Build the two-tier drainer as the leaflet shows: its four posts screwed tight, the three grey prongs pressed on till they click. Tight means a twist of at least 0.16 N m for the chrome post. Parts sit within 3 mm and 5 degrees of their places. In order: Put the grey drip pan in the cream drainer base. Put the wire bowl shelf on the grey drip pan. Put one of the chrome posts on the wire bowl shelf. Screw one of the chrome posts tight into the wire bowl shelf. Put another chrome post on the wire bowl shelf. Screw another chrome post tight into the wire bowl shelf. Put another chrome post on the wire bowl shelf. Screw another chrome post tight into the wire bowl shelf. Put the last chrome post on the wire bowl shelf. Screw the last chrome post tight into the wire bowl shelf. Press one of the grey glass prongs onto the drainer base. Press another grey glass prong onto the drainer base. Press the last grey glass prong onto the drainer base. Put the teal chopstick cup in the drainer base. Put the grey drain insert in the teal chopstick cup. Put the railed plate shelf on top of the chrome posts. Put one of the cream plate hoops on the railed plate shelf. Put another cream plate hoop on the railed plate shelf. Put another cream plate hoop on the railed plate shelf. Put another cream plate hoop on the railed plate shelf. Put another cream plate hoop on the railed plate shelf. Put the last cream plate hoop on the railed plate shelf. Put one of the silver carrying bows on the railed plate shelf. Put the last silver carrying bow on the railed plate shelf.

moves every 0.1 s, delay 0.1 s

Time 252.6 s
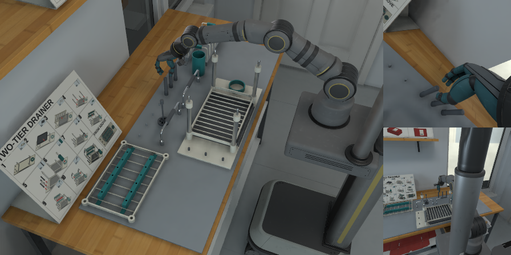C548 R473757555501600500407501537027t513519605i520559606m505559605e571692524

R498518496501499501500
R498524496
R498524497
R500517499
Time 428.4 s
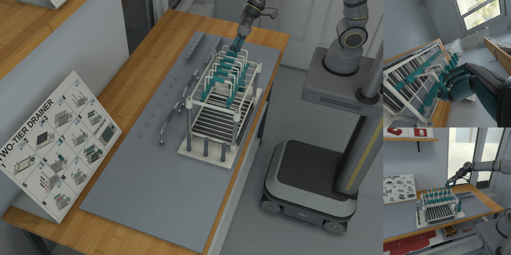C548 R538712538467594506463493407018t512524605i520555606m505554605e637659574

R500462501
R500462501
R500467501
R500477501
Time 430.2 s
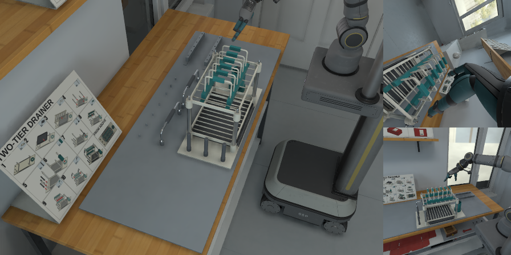C548 R538697538467594506463493407059t513490604i514588604m505536565e637659574

B500503500
Rm500500499 B500513500
B500528500
B500543500
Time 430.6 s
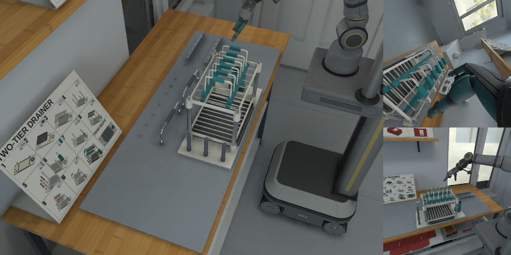C548 R537697536467594506463493407060t513490603i513587604m506537562e636659572

B500554500
B500561500
B500563500
B500561500
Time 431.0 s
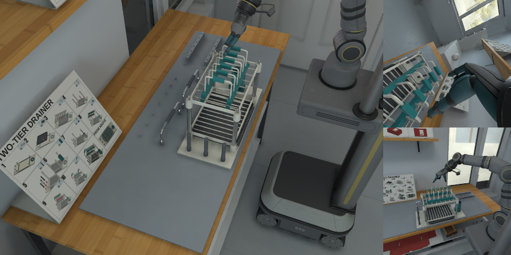C548 R529697514467594506463493407060t513490603i513587604m505537562e629659553

B500555500
B500546500
R501499503500500500500 B500532500
B500517500
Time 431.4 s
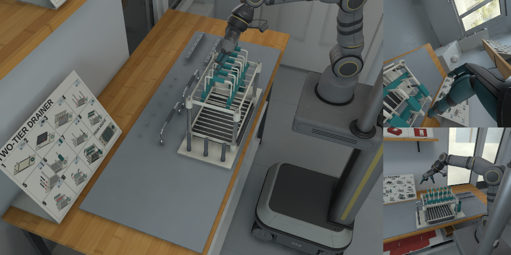C548 R521697495467594506463493407060t513490603i513587604m505537562e621659532

R501499504
hold
hold
hold
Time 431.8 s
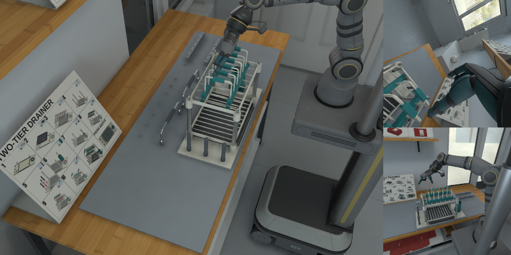C548 R520697492467594506463493407060t513490603i513587604m505537562e619659528

hold
hold
R499499511499505498500t500501500i500499500
R498499521497510496500t500506501i500493501
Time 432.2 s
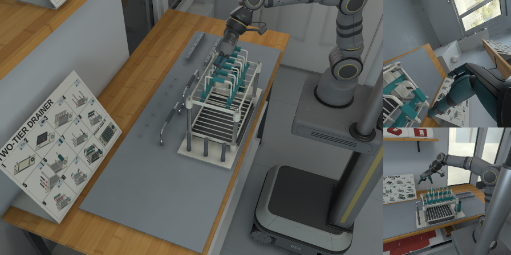C548 R520697492467594506463494407060t513490603i513587604m505537562e619659528

R496498533496517494500t500511501i500489501
R495498541495521492500t500515501i500491500
R495497545494523491500t500513500
R494497548494524491500t500512500i500494499
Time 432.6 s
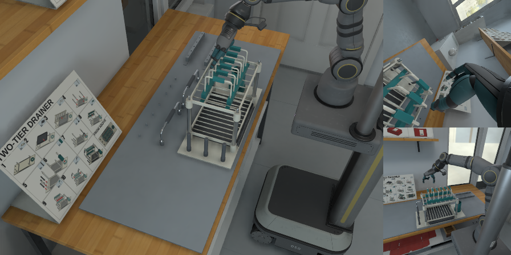C548 R519697501474596507448493415040t513503605i513574606m505537562e620658529

R494497548494525491500t500512500i500491499
R494498549494525490500t500512500i500490500
R494498548494525490500t500509500i500489500
R494498549494525490500t500501500i500496500
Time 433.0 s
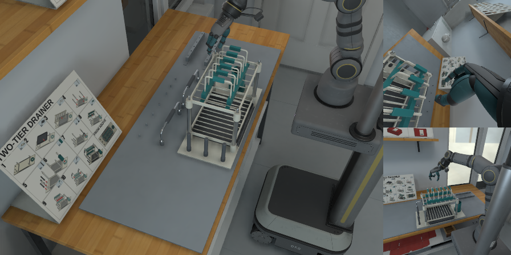C548 R518696515486599506428494431022t513517605i513565606m505537562e619659530

R495497549494525491500t500499500i500498500
R495497549495525491500t500499500i500499500
R495498549495524491500t500504499i500494499m500500499
R494498549494524491500t500502500i500498500m499500500
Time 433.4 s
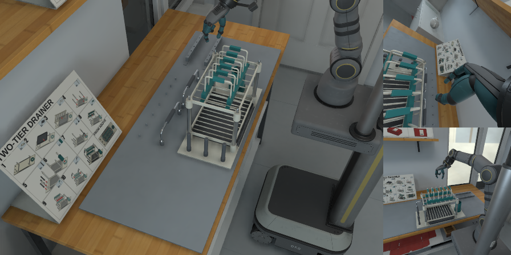C548 R517695528496600503414498450019t513517605i513561606m505537562e617659532

R493500547493524491500t500503500i500498500
R492502545492524491500t500506499i500495499m500500499
R491506542491523492500t500501500i499500500m500500501
R488511538489523492500t500499500m500500501
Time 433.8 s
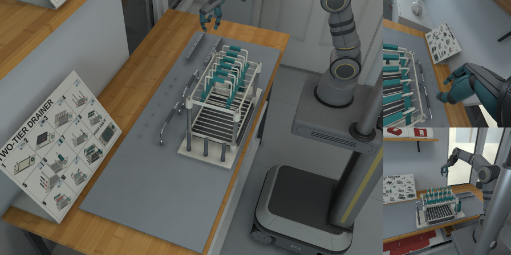C548 R515695543506600494403505476011t513522604i513556605m505537561e612661535

R486515534487522493500m500500501
R484519530485521494500i500501500
R482522527484520496500
R481524526483520497500
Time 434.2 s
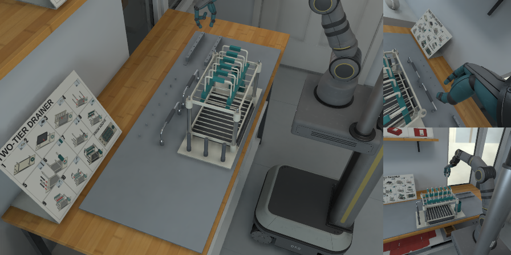C548 R511700552511597479401511497014t513520604i513558605m505537562e605665539

R481526525482520497500
R481526524482520497500
R481527523482520496500
R482528522483519496500
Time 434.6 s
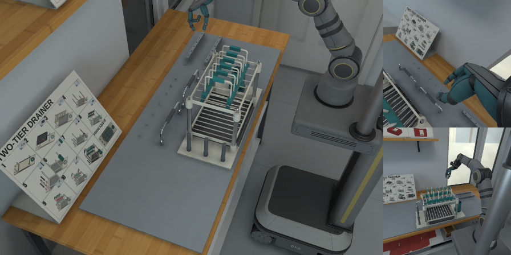C548 R505707559508591460402515515014t513520604i513558605m505537562e599670544

R483532518484518497500
R486537513486516498500
R489544506489513498500
R493551498492510499500
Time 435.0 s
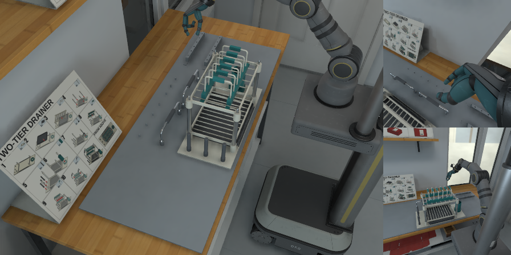C548 R499717564502583444407523530014t513520604i513558605m505537562e594675549

R496559491494506499500
R499564485
R501566482
R502564482500501500500
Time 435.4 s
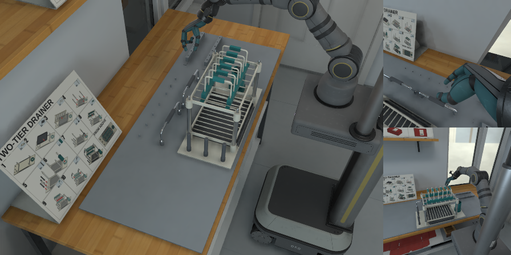C548 R498734561500579439410526534014t513520604i513558605m505537562e592677550

R502557485
R502549489
R501539493
R501531497
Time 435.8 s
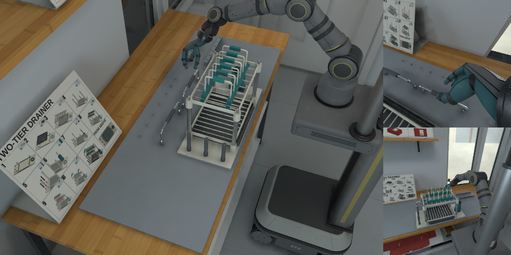C548 R498751556499579439410526535014t513520604i513558605m505537562e591679550

R501520499
hold
hold
hold
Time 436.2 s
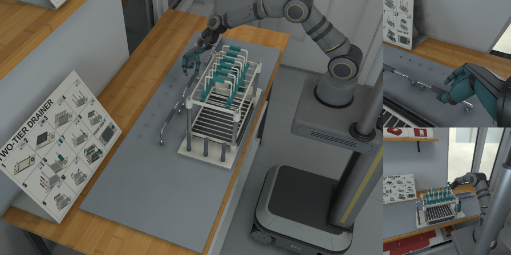C548 R498758556499579439410526535014t513520604i513558605m505537562e589681551

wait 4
R500499499
hold
hold
hold
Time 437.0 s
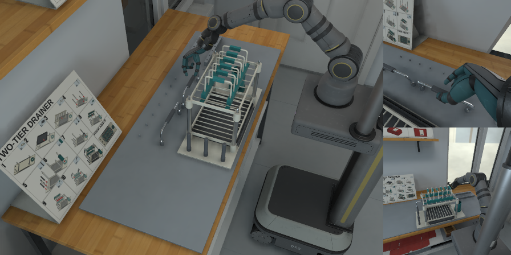C548 R498758556499579439410526535014t513520604i513558605m505537562e589681551

hold
R501506501
R501513500
R501519500
R500521500
R500519501
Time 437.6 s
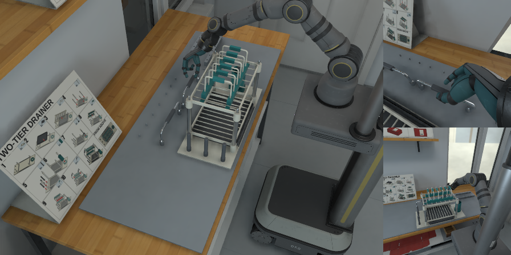C548 R498761555499579439410526535014t513520604i513558605m505537562e588682552

R500516501
hold
hold
hold
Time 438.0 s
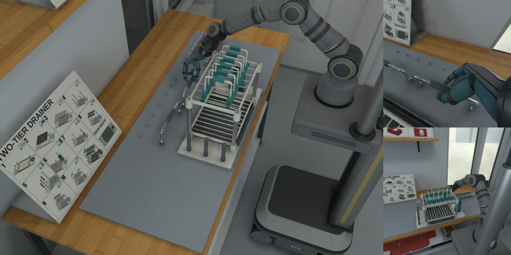C548 R498766555499579439410526535014t513520604i513558605m505537562e587684553

Rt500502500i500498500
Rt500505500i500495500
hold
Rt500504500i500495500
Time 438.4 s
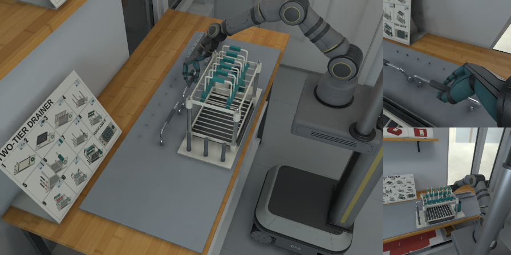C548 R498766555499579439410526535010t513523604i513555605m505537562e587685553

Rt500503500i500495500
Rt500503500i501495500
Rt500504500i500498500
Rt500503499i500496499
Rt501507498i501492497m500500497
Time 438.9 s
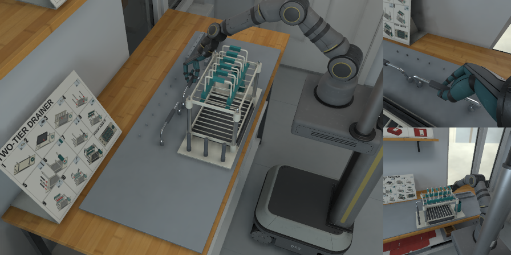C548 R498766556499579439410526535005t513526605i513551606m505537562e587685553

hold
Rt501508498i502491497
Ri501492498m500500497
hold
Rm500500497
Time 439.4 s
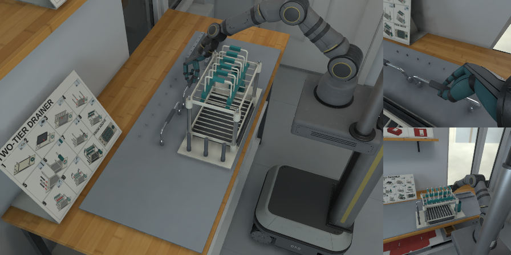C548 R498766555499579439410526535004t513527604i513550605m505537559e587685553

hold
Rm500500497
hold
R501498500
R501489500m500500498
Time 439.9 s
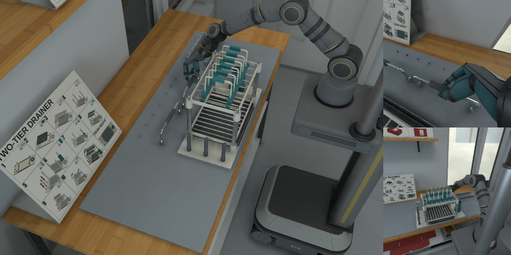C548 R498766555499579439410526535004t513527604i513550606m505537555e587685553

R500477500
R500466501
R500458503
R500448506500500502500
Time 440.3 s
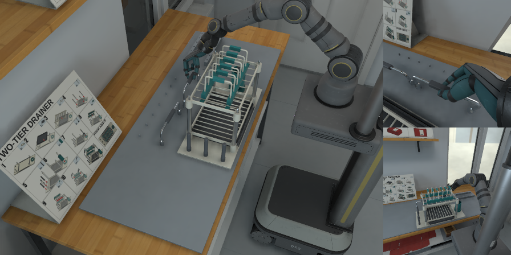C548 R498760555499579439410526535004t513527604i513550606m505537553e588682552

R501437510501500503500
R501428512501500504500
R501423514502500505500
R501422514502500505500
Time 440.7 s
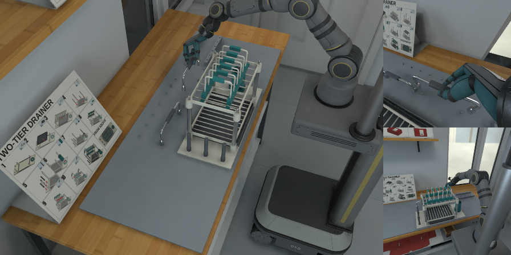C548 R498742558496580440409523535004t513527604i513550606m505537553e593677550

R501422514502500505500
R503427513502502505500
R505433511502504504500
R510444507501508504500
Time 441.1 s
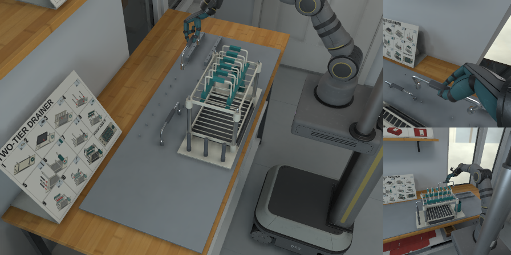C548 R498722562492581441408517536004t513527604i513550606m505537553e597672548

R513455503501512503500
R518468498501517502500
R522480495501521501500
R525489493500524501500
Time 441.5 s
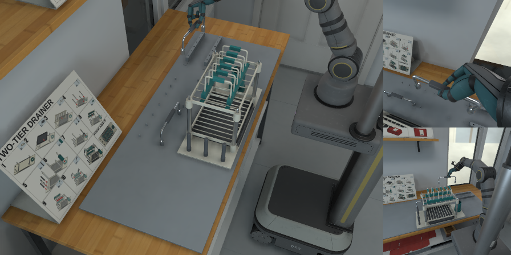C548 R502706563482581445413514548004t513527604i513550606m505537553e603667544

R528494490500526500500
R529497490500527500500
R529498489500527500500
R528499488500527500500
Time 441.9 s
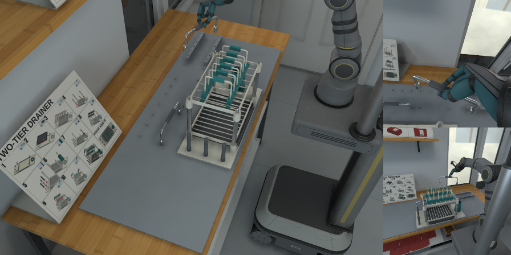C548 R510704560467581451429513570004t513527604i513550606m505537553e616660536

R528499488500527500500
R528499488500527500500
R528499488500528500500
R527499488500528500500
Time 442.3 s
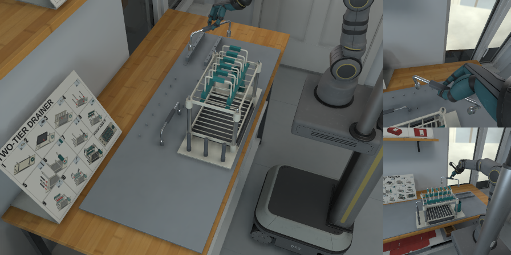C548 R517704557457581461449513585004t513527604i513550606m505537553e627657531

R527498488500528500500
R527498489500528500500
R527498489500529500500
R527498489500529500500
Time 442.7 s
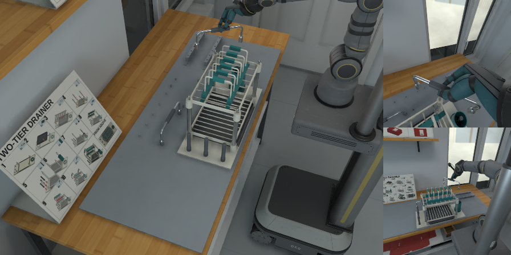C548 R526704554446581476478514597004t513527604i513550606m505537553e636657529

R526499489500529500500
R526499489500528499500
R526499489500528499500
R525499489500526499500
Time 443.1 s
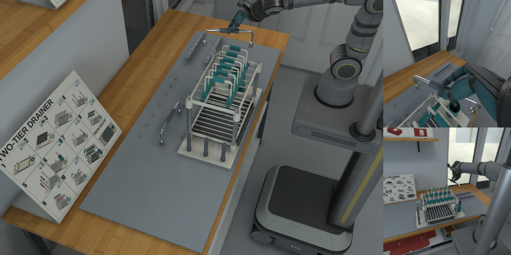C548 R534703551442581493507514599004t513527604i513550606m505537553e640657527

R522500490500524499500
R517504492500519499500
R512508494500514499500
R507513497
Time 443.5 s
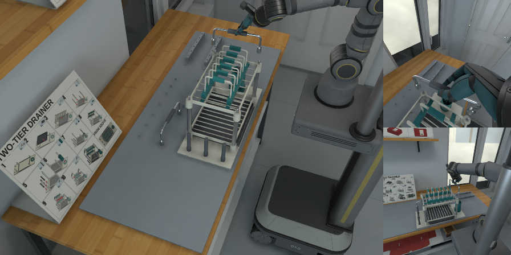C548 R541704548442581507530513594004t513527604i513550606m505537553e640657526

R504515499
R502513500500502500500
hold
hold
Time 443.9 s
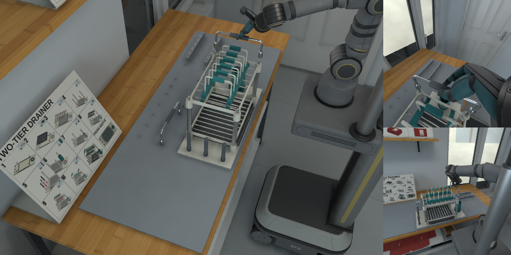C548 R542708547443581511535513593004t513527604i513550606m505537553e639657525

hold
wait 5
R499500502
hold
hold
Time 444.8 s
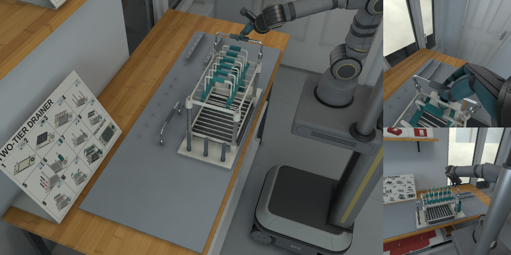C548 R542708547443581511536513593004t513527604i513550606m505537553e639657525

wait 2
R500501501498500500500
R499502502497501501500
R499503502496501501500
R499505503495501501500
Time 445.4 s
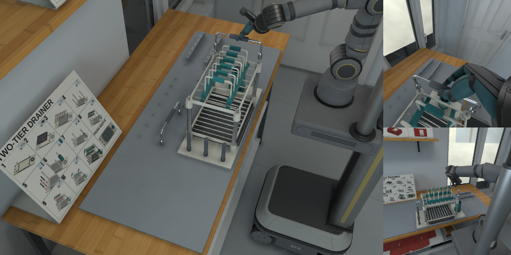C548 R542709547442581510536514592004t513527604i513550606m505537553e639657526

R500507503
R500508502
hold
R500504501
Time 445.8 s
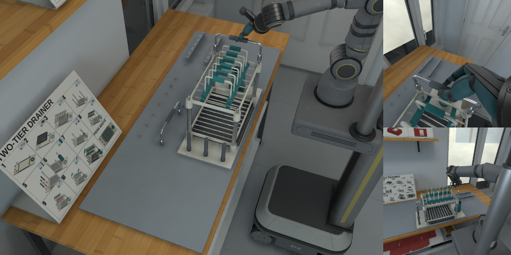C548 R542710548442581507536518591004t513527604i513550606m505537553e638657526

hold
hold
hold
hold
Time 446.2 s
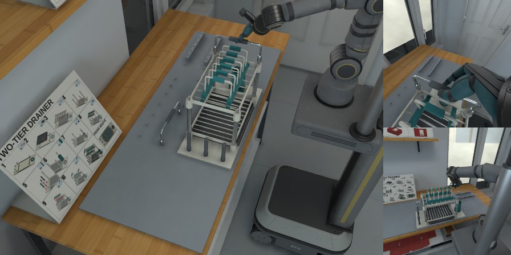C548 R542712548442581507536518591004t513527604i513550606m505537553e638657526

R500502501
R500505501
R500508501
R499509501t501506498i501494498m500501499
Rt500502499i500498499m500501500
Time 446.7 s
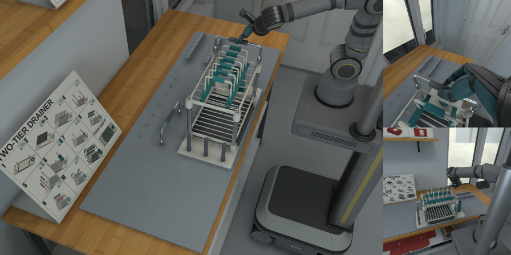C548 R542713548442581507536518591004t513527604i513550606m505537553e638657526

Rt500499500i500501500m500499500
R500501501t500498500i500501500m500499501
Rt500498500i500502500
Rt500497500i500502500
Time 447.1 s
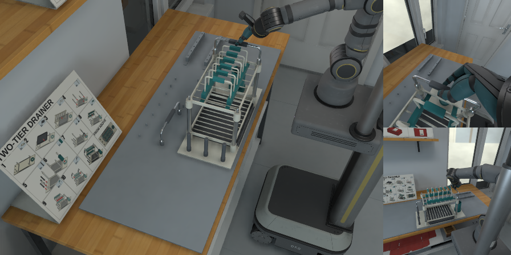C548 R542714548442581507536518591006t513526604i513551606m505537553e638657526

Rt500495500i500506500m500500501
Rt500495500i500506500m500500504
Rt500497500m500500503
Rt500499500m500500505
